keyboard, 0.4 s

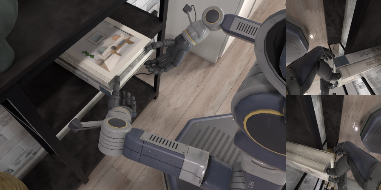R 21 612 546, -94 0 -33, 0 100 0, 62, tips 15 8 124, 21 85 126, 4 85 125, -12 86 122, -27 88 109. L -72 613 418, 2 0 100, 0 -100 0, 62, tips 15 -8 125, 21 -85 126, 4 -85 126, -13 -86 121, -28 -88 109. Camera 1189, 0 84 54, 100 0 0

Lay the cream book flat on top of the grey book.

R> x1 L> d1 x1
